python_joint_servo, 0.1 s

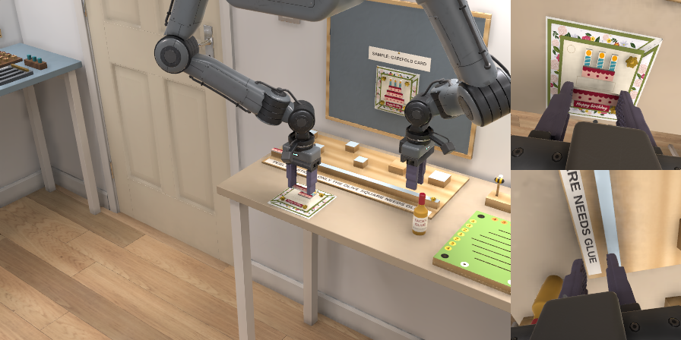R joints -1 35 -43 97 -53 -59 7, 253 -197 83, 0 0 -100, 100 2 0, 27. L joints -17 23 -61 96 12 -68 53, 109 66 49, 0 0 -100, 0 -100 0, 53. Torso joints 773. Base. Camera -1145 -850 963, 66 57 -48, 64 -77 -4
right.servo_j([-0.022, 0.619, -0.753, 1.692, -0.917, -1.028, 0.117])
right.gripper.move(0.027)
left.servo_j([-0.289, 0.399, -1.073, 1.672, 0.205, -1.183, 0.928])
left.gripper.move(0.053)
torso.move(0.773)
base.move(0.000, 0.000, 0.000)

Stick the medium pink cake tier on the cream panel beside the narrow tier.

right.servo_j([-0.008, 0.665, -0.715, 1.667, -0.943, -0.963, 0.100])
left.servo_j([-0.291, 0.399, -1.069, 1.674, 0.201, -1.185, 0.928])
left.gripper.move(0.050)
